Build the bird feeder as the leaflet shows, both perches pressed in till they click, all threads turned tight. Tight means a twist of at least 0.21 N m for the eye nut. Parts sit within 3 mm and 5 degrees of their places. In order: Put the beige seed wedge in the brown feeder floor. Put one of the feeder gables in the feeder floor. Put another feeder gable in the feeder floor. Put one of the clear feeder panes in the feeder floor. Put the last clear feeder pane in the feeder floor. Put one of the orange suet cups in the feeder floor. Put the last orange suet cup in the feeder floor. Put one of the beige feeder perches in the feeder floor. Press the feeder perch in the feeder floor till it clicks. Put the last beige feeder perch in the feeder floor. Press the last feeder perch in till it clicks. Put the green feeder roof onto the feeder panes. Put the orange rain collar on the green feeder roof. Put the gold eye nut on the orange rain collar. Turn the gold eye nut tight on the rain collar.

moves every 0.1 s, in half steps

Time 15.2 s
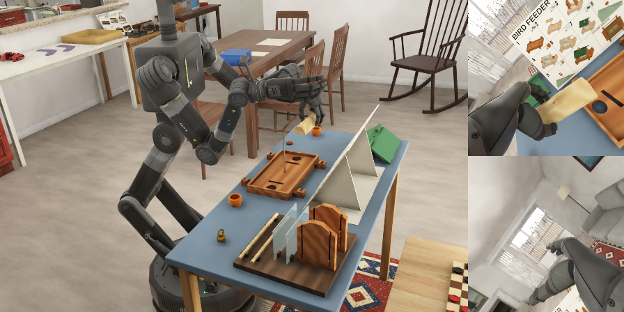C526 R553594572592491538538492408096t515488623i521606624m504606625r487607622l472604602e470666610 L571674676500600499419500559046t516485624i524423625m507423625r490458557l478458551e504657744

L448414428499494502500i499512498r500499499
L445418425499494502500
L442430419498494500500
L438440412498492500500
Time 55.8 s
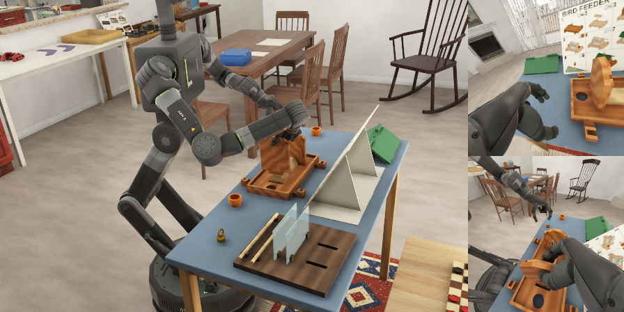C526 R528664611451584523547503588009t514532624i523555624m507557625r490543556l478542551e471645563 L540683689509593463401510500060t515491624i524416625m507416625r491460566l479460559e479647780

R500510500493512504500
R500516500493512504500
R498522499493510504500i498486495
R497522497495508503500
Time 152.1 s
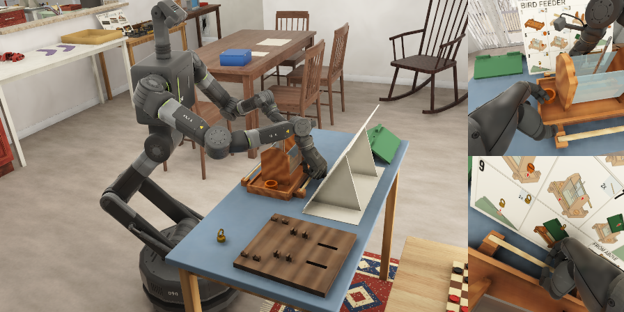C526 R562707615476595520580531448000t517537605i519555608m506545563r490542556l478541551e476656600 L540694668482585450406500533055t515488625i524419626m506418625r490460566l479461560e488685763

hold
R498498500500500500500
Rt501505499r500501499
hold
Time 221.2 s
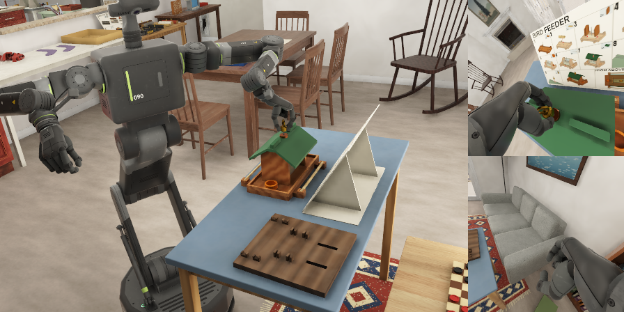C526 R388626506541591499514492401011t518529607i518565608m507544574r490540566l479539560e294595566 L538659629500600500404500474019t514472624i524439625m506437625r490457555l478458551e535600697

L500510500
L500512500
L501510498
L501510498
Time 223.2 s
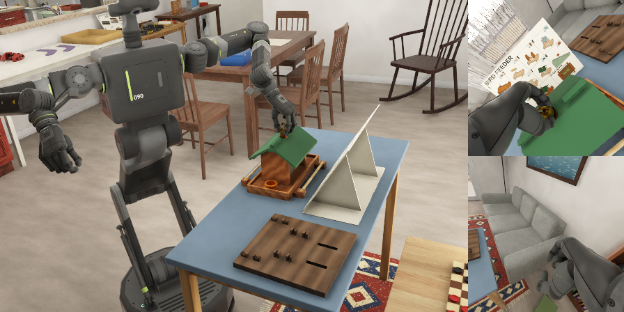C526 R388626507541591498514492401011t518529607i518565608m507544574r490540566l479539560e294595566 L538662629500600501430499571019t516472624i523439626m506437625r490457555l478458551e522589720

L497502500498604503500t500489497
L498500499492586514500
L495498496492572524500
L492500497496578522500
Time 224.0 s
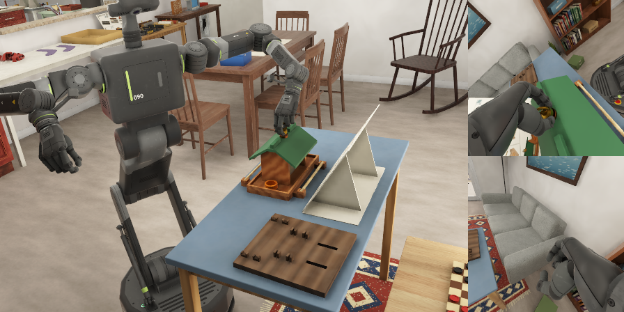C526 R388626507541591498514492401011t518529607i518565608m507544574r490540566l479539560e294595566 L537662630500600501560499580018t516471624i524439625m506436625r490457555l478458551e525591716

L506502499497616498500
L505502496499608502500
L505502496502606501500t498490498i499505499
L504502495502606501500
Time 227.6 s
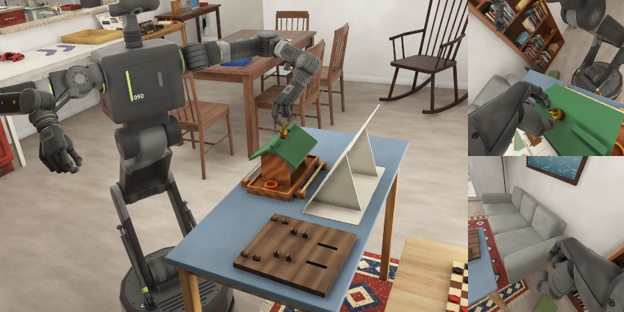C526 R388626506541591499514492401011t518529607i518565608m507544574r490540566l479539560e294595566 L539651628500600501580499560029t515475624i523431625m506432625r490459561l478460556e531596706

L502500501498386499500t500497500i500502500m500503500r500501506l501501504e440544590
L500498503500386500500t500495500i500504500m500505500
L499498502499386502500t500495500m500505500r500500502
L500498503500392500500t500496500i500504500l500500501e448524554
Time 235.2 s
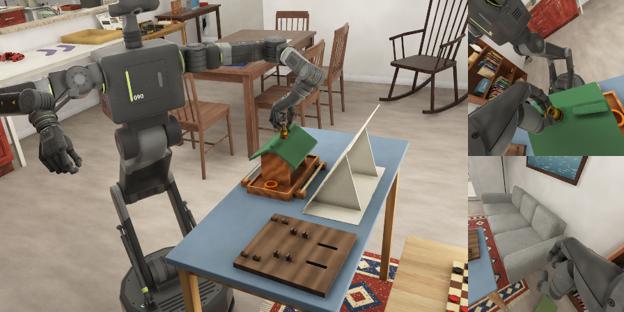C526 R388627506541591499514492401011t518529607i518565608m507544574r490540566l479539560e294595566 L538655627500600501600500492015t515468624i524439625m506438625r490460566l479461560e537598690

L506468499500380500500
L503470502500376500500i500499500
L502480504500374500500i500498500
L500490503497372500500
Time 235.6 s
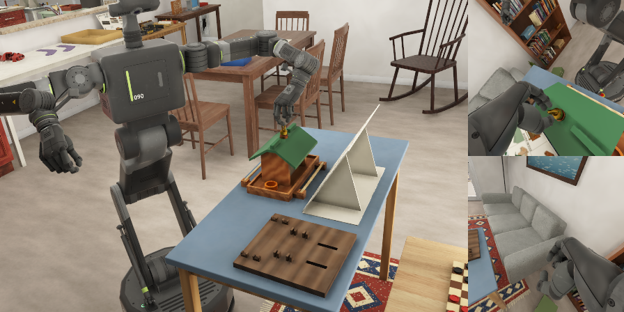C526 R388626507541591499514492401011t518529607i518565608m507544574r490540566l479539560e294595566 L539651628500600502573499568015t515468624i524438625m506438625r490460566l479461560e530596708

L502496501497378500500e439490594
L502496501497384500500
L500496500497396500500
L500498500498408499500
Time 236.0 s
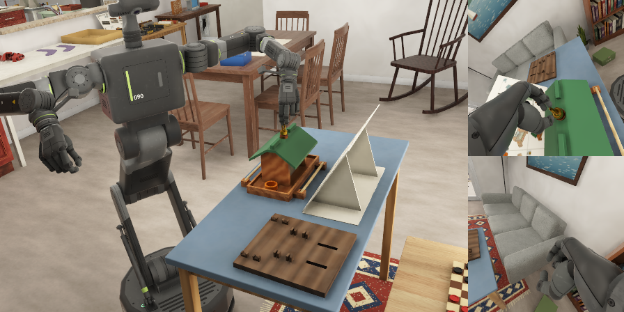C526 R388626507541591498514492401011t518529607i518565608m507544574r490540566l479539560e294595566 L539651628499600500507500600015t515468624i524438625m506438625r490460566l479461560e519593723

L498498499498418499500
L498498499498418499500e482490514
L498498499500418500500
L500498500500418500500e504512498
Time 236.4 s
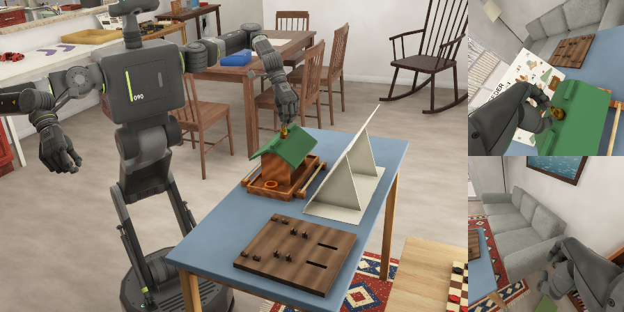C526 R388626507541591499514492401011t518529607i518565608m507544574r490540566l479539560e294595566 L539651629500600500460500591015t515468624i524438625m506438625r490460566l479461560e516591727

L500498500500416500500
L501498498498408499500
L500502497500402500500
L500508497500398500500
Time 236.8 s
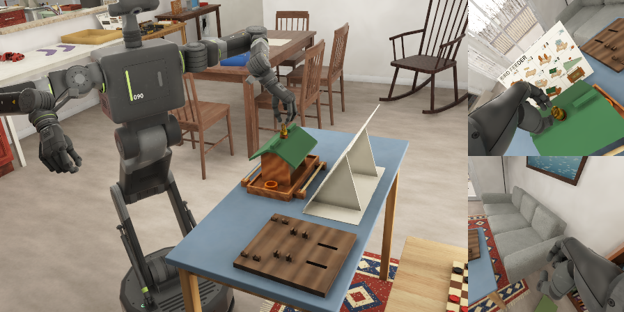C526 R388626507541591498514492401011t518529607i518565608m507544574r490540566l479539560e294595566 L538651629500600499411500545015t515468624i524438625m506438625r490460566l479461560e521593721

L498516499500404500500
L500526500
L501530498503496500500
L503524500504552501500
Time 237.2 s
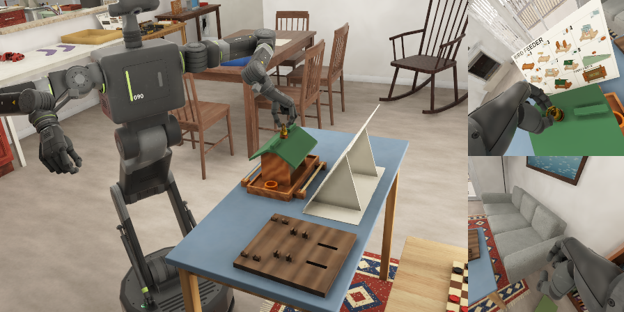C526 R388627506541591499514492401011t518529607i518565608m507544574r490540566l479539560e294595566 L538656628500600499402500520015t515468624i524438625m506438625r490460566l479461560e529595711

L503510500502592501500e445486579
L503500502500606500500e436478577
L502498501500606500500e449462557
L503500500500596500500t499500500e468448531
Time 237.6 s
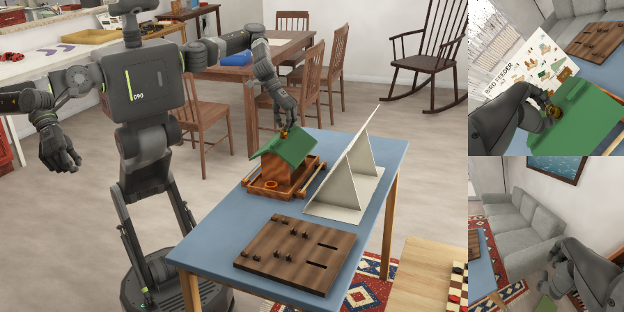C526 R388626507541591498514492401011t518529607i518565608m507544574r490540566l479539560e294594566 L538656629500600501437499578017t515469624i524435626m506438625r490460566l479461560e519591723

L504500495499584502500e486448509
L504498495497572500500i500504499
L504498495497570500500
L501498496497570500500i500504499
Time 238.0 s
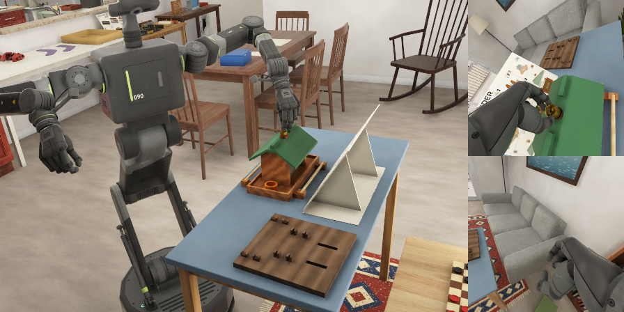C526 R388626506541591498514492401011t518529607i518565608m507544574r490540566l479539560e294595566 L539657628500600500482500598017t515469625i524436626m506438625r490460566l479461560e518584724

L501498496499572502500i500504499
L501498496500574500500i500505499
L499498494500586500500
L498498496500600500500i499505499
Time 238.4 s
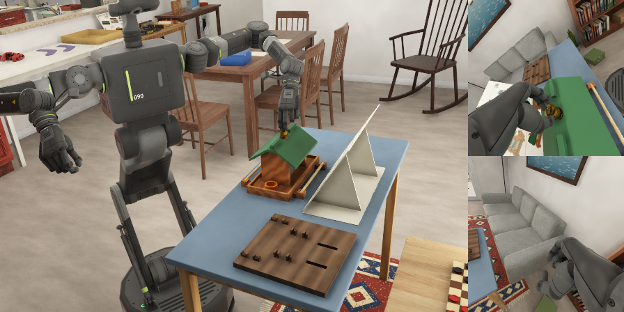C526 R388626506541591498514492401011t518529607i518565608m507544574r490540566l479539560e294595566 L539656628500600500534500594017t515469625i524437626m506438625r490460566l479461560e522588719

L498498496500612500500
L498498496500618500500
L497500498500622500500
L496500499502620501500
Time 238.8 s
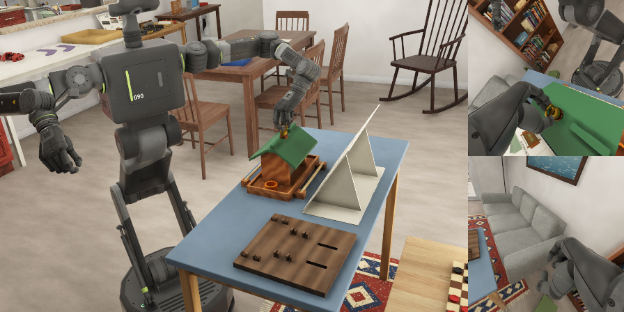C526 R388626506541591498514492401011t518529607i518565608m507544574r490540566l479539560e294595566 L538656627500600500591500542016t515469624i524438626m506438625r490460566l479461560e532597705

L496498499502622501500
L497498500503618500500
L499490502501556498500
L502478501500470500500
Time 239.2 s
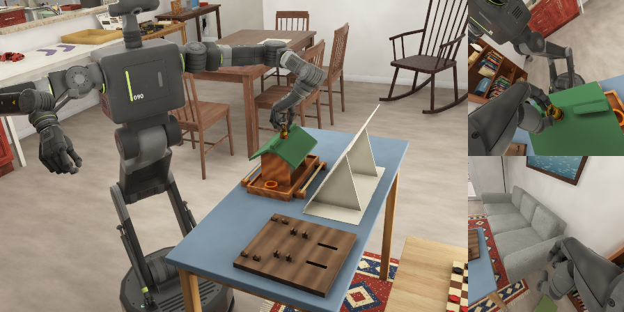C526 R388627506541591499514492401011t518529607i518565608m507544574r490540566l479539560e294595566 L538655626500600500599500487016t515469624i523439625m506438625r490460566l479461560e537603690

L504470505500408500500
L505472506502388501500
L504480505500384500500
L502490501499384502500i500498500e453458595
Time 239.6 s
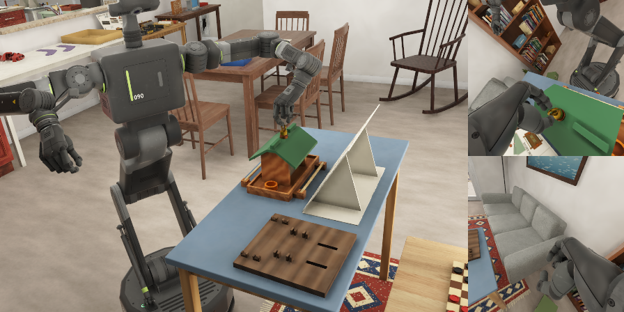C526 R388626507541591498514492401011t518529607i518565608m507544574r490540566l479539560e294595566 L539651627500600501583499556015t515469624i523441625m506438625r490460566l479461560e532597704

L502496501499384502500i500497501e446458587
L500498500499384502500
L500498503498390499500
L499498502497402500500
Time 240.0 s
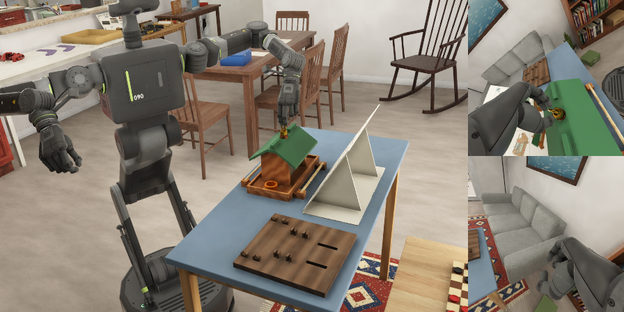C526 R388626506541591498514492401011t518529607i518565608m507544574r490540566l479539560e294595566 L539651628500600501523499597016t515469624i523438626m506438625r490460566l479461560e522588719

L499496502497410500500
L500498500498418499500
L498498499500426500500
L498498499499428502500
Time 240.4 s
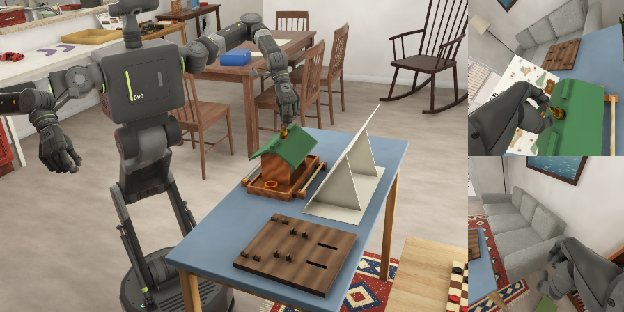C526 R388626506541591498514492401011t518529607i518565608m507544574r490540566l479539560e294595566 L539651629499600501470499595016t515469624i523438626m506438625r490460566l479461560e517581724

L498498499500426500500
L500500500500422500500
L501498498498420499500
L501500498498408499500
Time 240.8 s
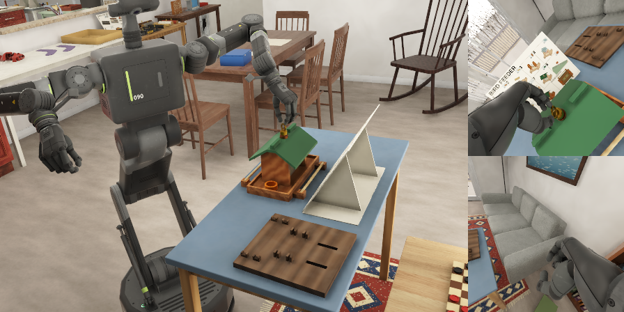C526 R388626507541591498514492401011t518529607i518565608m507544574r490540566l479539560e294595566 L538651629499600500426500567016t515469624i523438626m506438625r490460566l479461560e518582723

L498500499501398498500
L498506499501392498500
L498514499501398498500
L500524497500438500500
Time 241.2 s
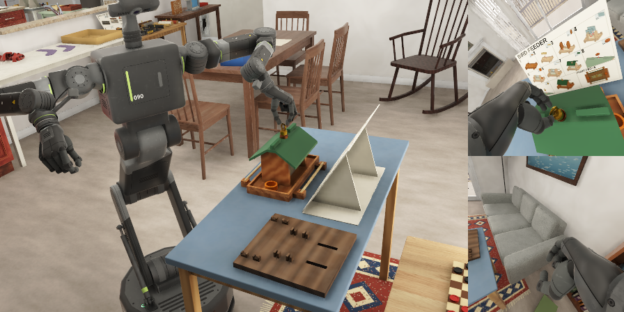C526 R388626506541591498514492401011t518529607i518565608m507544574r490540566l479539560e294595566 L538653629500600498400501506016t515469624i523438626m506438625r490460566l479461560e529593710

L501530498502490501500
L502524501502550501500
L502512501503592500500e450444575
L502500501501610498500e437438583
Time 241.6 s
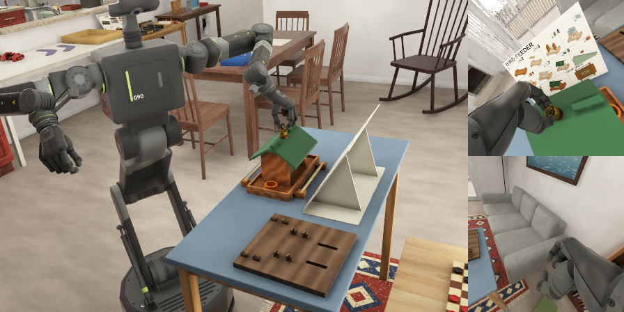C526 R388626506541591499514492401011t518529607i518565608m507544574r490540566l479539560e294595566 L538657628500600500409500541017t516470625i523437626m506438625r490460566l479461560e527591713

L503498500500610500500
L503498500499598502500
L504498498499582502500t499499500i500502499
L502498497499570502500
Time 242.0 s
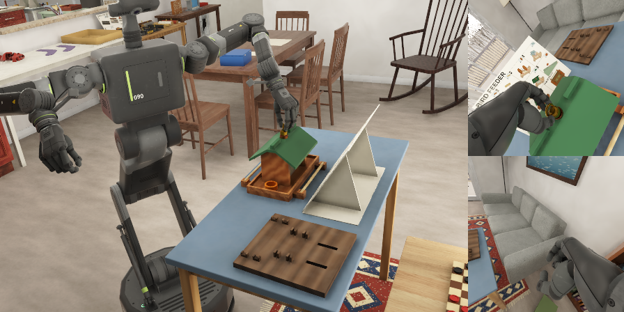C526 R388626506541591498514492401011t518529607i518565608m507544574r490540566l479539560e294595566 L539657629499600501450499586018t515470625i524435626m506438625r490460566l479461560e518581722

L502498497499566502500t499498499i500504498
L502498497497564500500e502498497
L502498497498564499500
L501498496498562499500i500505499
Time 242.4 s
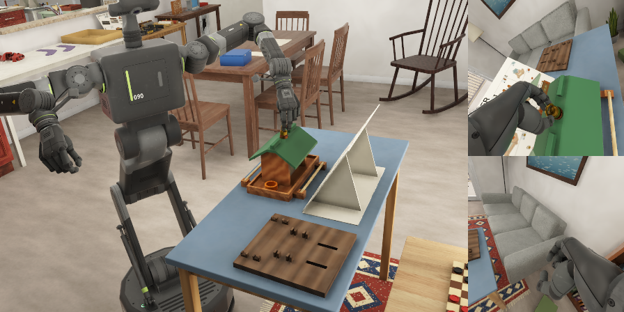C526 R388626506541591498514492401011t518529607i518565608m507544574r490540566l479539560e294595566 L539657628500600500490500600017t515469624i524436625m506438625r490460566l479461560e519580722

L501498496500564500500t500495499i500502499m500502499r500500499e517538490
L499500494499578502500t501489497i499505499m500505498r500500497l500500498e526556482
L499498494500600500500t502484495i499507498m500507497l500500497
L498498493500616500500t501490497i499506498m500504498r500500497
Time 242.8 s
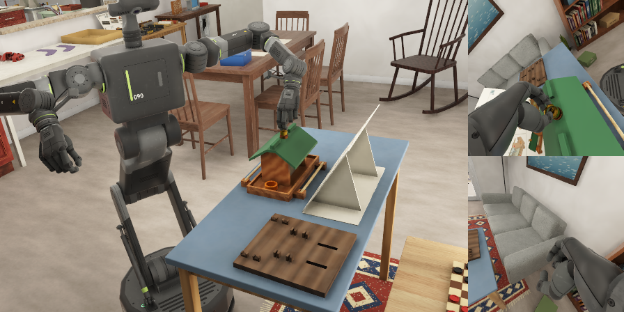C526 R388626507541591498514492401011t518529607i518565608m507544574r490540566l479539560e294594566 L539657628500600500546500589002t517459621i523440624m506443623r490460563l479461557e523589718

L498498493500622500500t499499500i499504499m500501500r500500497l501500497
L498500493500624500500t499502501i500501500m500499501r500500497
L498500496500624500500t499502501i500500501m500498502r500500497l501499498
L497500498503624500500t499502501i501499501r500500497l500500498
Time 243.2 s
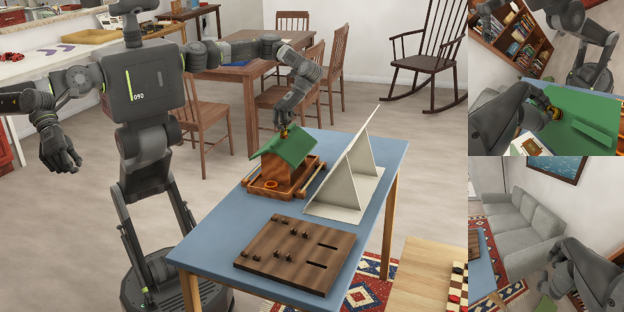C526 R388626506541591498514492401011t518529607i518565608m507544574r490540566l479539560e294594566 L538657627499600499596501527004t517460622i523440625m506443624r490460560l479460555e533598702

L496500499503626500500t498502501r500499498l500499499e533532403
L497500500503596500500t498502501r499498500
L500500500501550498500l500499501
Lr500500502l500500502
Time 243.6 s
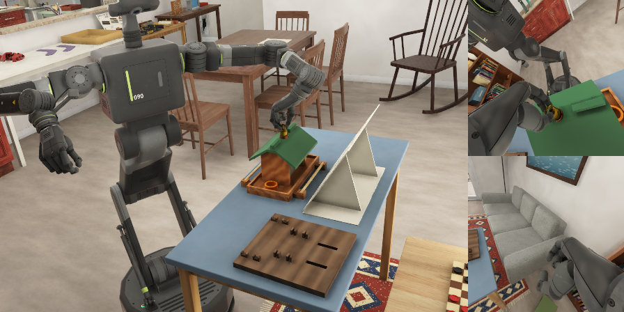C526 R388627506541591499514492401011t518529607i518565608m507544574r490540566l479539560e294595566 L538656627499600500596501473007t516463624i524439625m506442624r490459560l479459554e538602688

L502500501501502498500t499502501r500500503l500501502
Lm500499501l500501502
Lr500500502
Ll501500502
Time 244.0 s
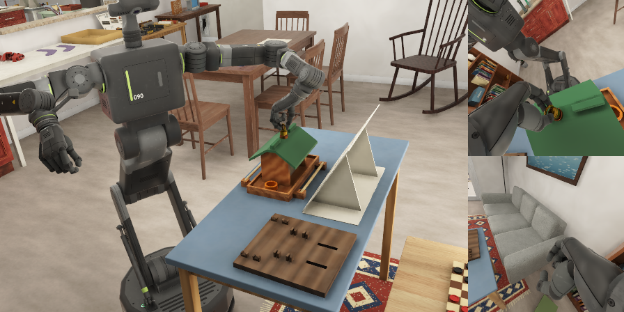C526 R388626506541591499514492401011t518529607i518565608m507544574r490540566l479539560e294595566 L538657627500600500596500473010t516465625i524438625m506441625r490459563l478460557e538602688

L500500500r500501502e502490497
Le502484497
Le502478501
Le502480497
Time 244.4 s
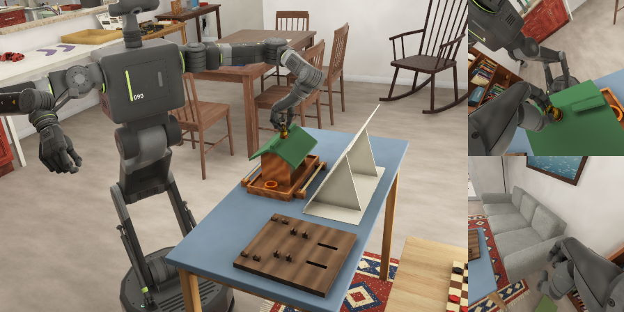C526 R388626506541591499514492401011t518529607i518565608m507544574r490540566l479539560e294595566 L538657627500600501596500473010t516465625i524438625m506441625r490460564l479460558e538600687

Le502478501
Le502478497
Le502478497
Le502478497
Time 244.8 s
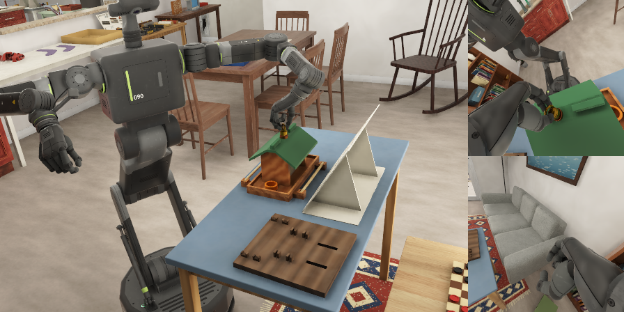C526 R388626506541591499514492401011t518529607i518565608m507544574r490540566l479539560e294595566 L538657627500600501596500473010t516465625i524438625m506441625r490460564l479460558e538596687

Re500496500 Le501476496
hold
hold
hold
hold
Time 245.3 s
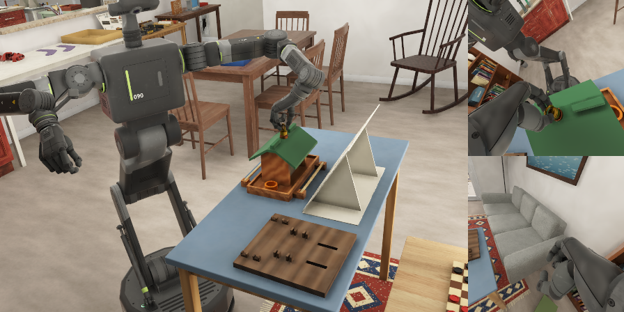C526 R388626506541591499514492401011t518529607i518565608m507544574r490540566l479539560e294594566 L538657627500600500596500473010t516465625i524438625m506441625r490460564l479460558e538593686

L502496501500492500500
L503486500501454498500
L504476498500410497500
L503470500498382499500t499504500i500499500m500496500r500500502l500500502
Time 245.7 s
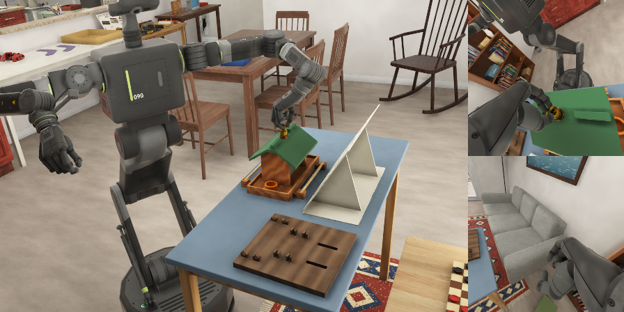C526 R388627506541591499514492401011t518529607i518565608m507544574r490540566l479539560e294594566 L538654626501600501599499512010t516465625i524439625m506441625r490460564l479460558e537593693

L503472502498376499500
L502482504499374502500m500497500e446528604
Re501508498 L502492501499374502500e440536602
L502498501497378500500e436538592
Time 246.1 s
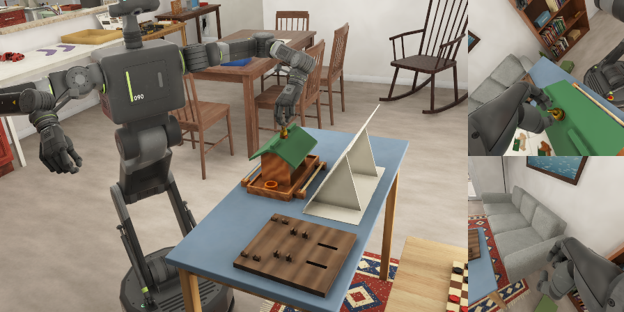C526 R388626507541591499514492401011t518529607i518565608m507544574r490540566l479539560e294595566 L539651627500600502557499582016t515469625i524437625m506438625r490460566l479460560e527598712

L500496500498382499500
L499498502498392499500
L499500502498400499500e457508545
L500498500498406499500
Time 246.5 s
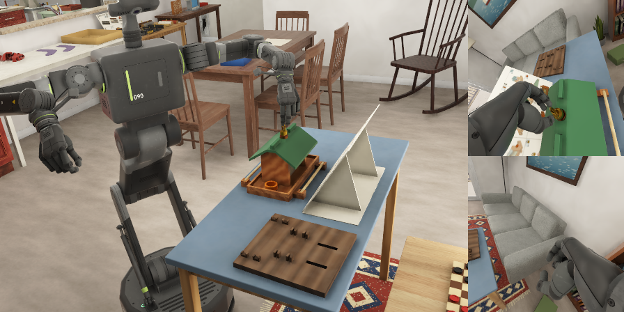C526 R388626507541591498514492401011t518529607i518565608m507544574r490540566l479539560e294595566 L539651628500600501489499599016t515469625i524437625m506438625r490460566l479460560e517602725

L498498499500408500500e485506514
L498498499500406500500e498510503
L500500500500404500500
L500500500500400500500
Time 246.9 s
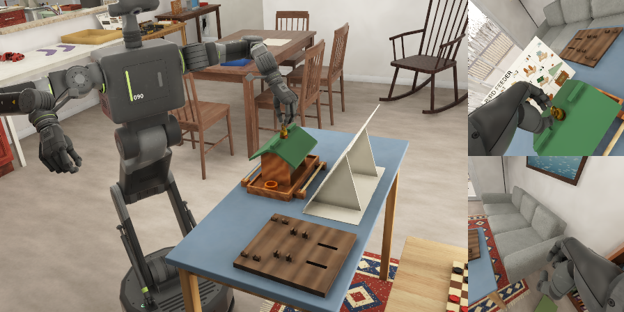C526 R388626507541591498514492401011t518529607i518565608m507544574r490540566l479539560e294595566 L538651629499600500432499573016t515469625i524437625m506438625r490460566l479460560e516603726

L500500497500398500500
L500506497500396500500
L500516497501404498500
L500526500
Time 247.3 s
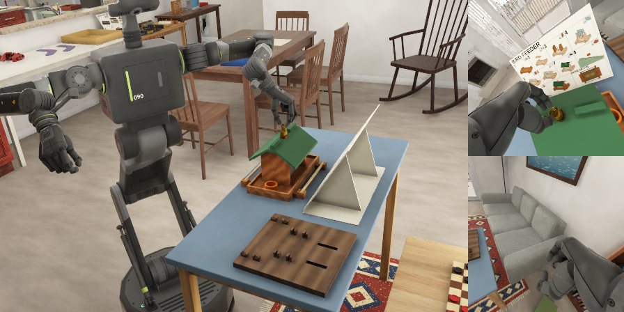C526 R388626506541591498514492401011t518529607i518565608m507544574r490540566l479539560e294595566 L538653628500600499402500517016t515469625i524437625m506438625r490460566l479460560e527598713

L503530500503494500500
L503522500502552501500e465518549
L502510501502592501500e440520582
L502502501500608500500e434506583
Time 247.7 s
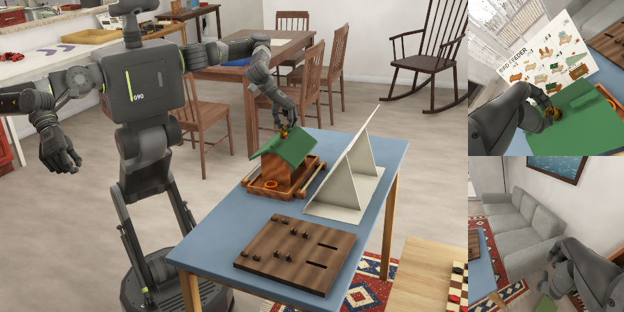C526 R388626506541591499514492401011t518529607i518565608m507544574r490540566l479539560e294595566 L538657628499600500410499543017t515469625i524437626m506438625r490460566l479460560e524600718

Re500500500 L503500500500606500500i500501500e449476560
Re499500502 L504498498499596502500e471458533
Re499500502 L504498495499586502500i499503499e488452513
L504498495497580500500i499504499
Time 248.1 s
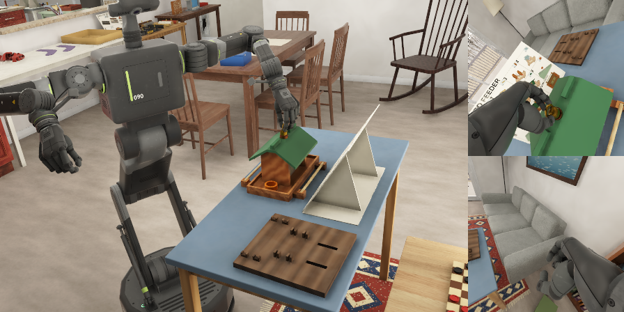C526 R388626506541591499514492401011t518529607i518565608m507544574r490540566l479539560e294595566 L539657628499600501462498592018t515470625i524435626m506438625r490460566l479460560e517594726

L504498495498578499500t500499499i499505499
L502498497498578499500
L501498496499578502500t499498499i500505499
L501498496499590502500
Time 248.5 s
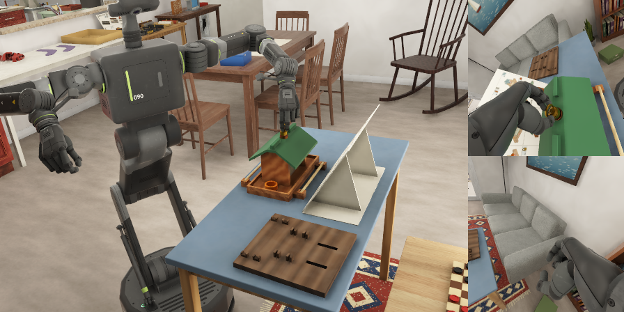C526 R388626506541591498514492401011t518529607i518565608m507544574r490540566l479539560e294595566 L539657628500600501514499599018t515469624i524436626m506438625r490460566l479460560e520592723

L499500494500604500500
L499500494500614500500i500505498
L499498494500618500500t500498500
L498498496500620500500i499505498
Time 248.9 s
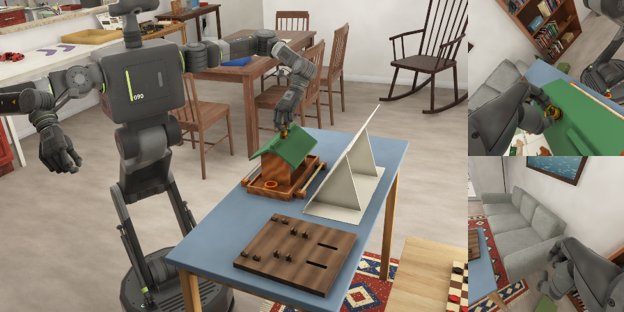C526 R388626506541591498514492401011t518529607i518565608m507544574r490540566l479539560e294595566 L539657627500600500578499562016t515469624i524438625m506438625r490460566l479460560e529596710

L497498498500620500500
L497500498502620501500i499504499
L496500499502620501500e535508404
L497492500
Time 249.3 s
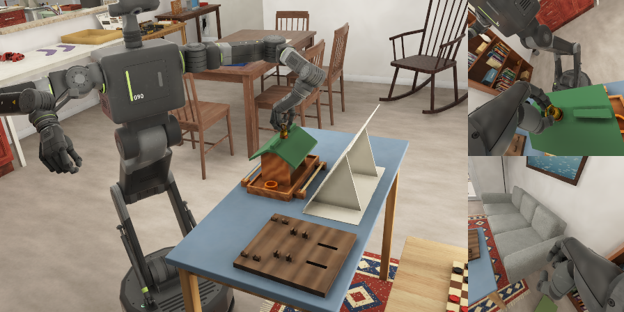C526 R388626506541591499514492401011t518529607i518565608m507544574r490540566l479539560e294595566 L538657626500600500599500488015t515469624i523439625m506438625r490460566l479460560e537598692

L502480501501488498500
L503472502501418498500i500501500
L504472505500390500500
L504478505500384500500t500501500i500499501
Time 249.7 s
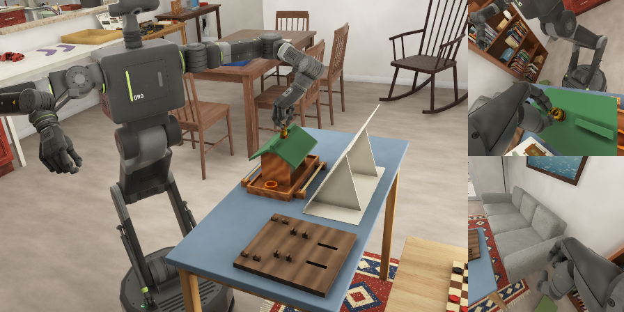C526 R388626506541591499514492401011t518529607i518565608m507544574r490540566l479539560e294595566 L538652627500600501593500536013t515468624i523441625m506438625r490460566l479460560e534597699

L503488502500384500500i500498501
L502496501500384500500i500497500
L502498501500384500500i500498500e445490586
L502498501498388499500
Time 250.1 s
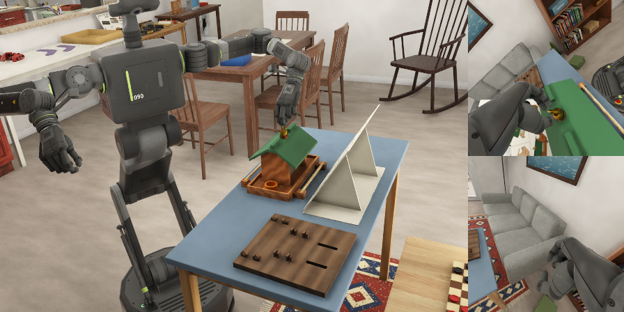C526 R388626506541591499514492401011t518529607i518565608m507544574r490540566l479539560e294595566 L539651627500600502541498591016t515469624i523438625m506438625r490460566l479460560e525594716

L500498500496398499500
L499498502497406500500
L500498500498412499500
L500498500500416500500e481492519
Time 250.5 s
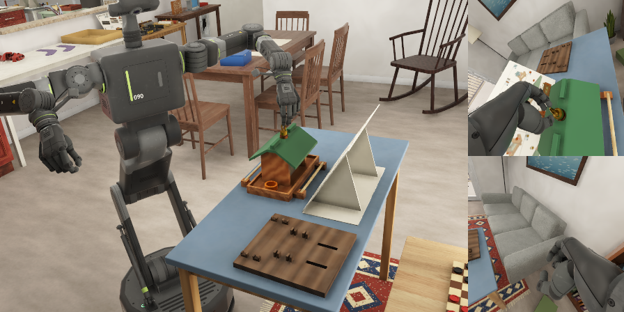C526 R388626507541591498514492401011t518529607i518565608m507544574r490540566l479539560e294595566 L539651628500600501480499598016t515469624i523438625m506438625r490460566l479460560e517591725

L498498499500416500500
L498498499500414500500
L500498500498412499500
L500500500498406499500
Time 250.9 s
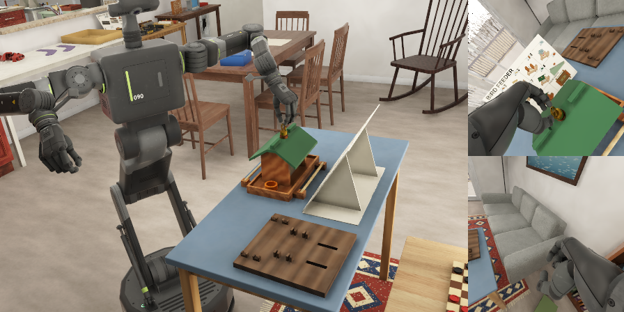C526 R388626507541591498514492401011t518529607i518565608m507544574r490540566l479539560e294595566 L538651629499600500430499571016t515469624i523438625m506438625r490460566l479460560e518591725

L500500500500396500500
L500504497500390500500
L500512497501392498500
L500522497503424500500
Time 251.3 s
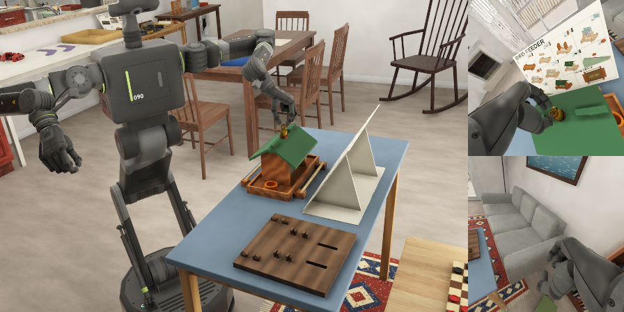C526 R388626506541591498514492401011t518529607i518565608m507544574r490540566l479539560e294595566 L538653628500600498400500508016t515469624i523438625m506438625r490460566l479460560e529595711

L500528497503474500500
L502526501502532501500
L502514501502582501500e455482576
L503504502500608500500e434480598
